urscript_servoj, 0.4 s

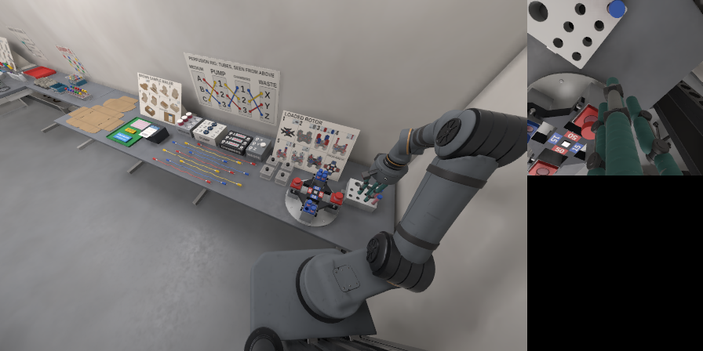R joints 77 -51 26 112 -12 50 -5, 395 -296 977, -1 2 -100, -58 -82 -1, 29. Torso joints 805. Base. Camera 15 165 1631, 61 -3 -79, -5 -100 0
servoj([1.3430, -0.8831, 0.4574, 1.9627, -0.2045, 0.8655, -0.0911])
rq_move(198)
set_torso([0.805])
set_base([0.000, 0.000, 0.0000])

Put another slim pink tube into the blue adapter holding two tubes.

servoj([1.3804, -0.7613, 0.6447, 1.6901, -0.2471, 0.9476, -0.2403])
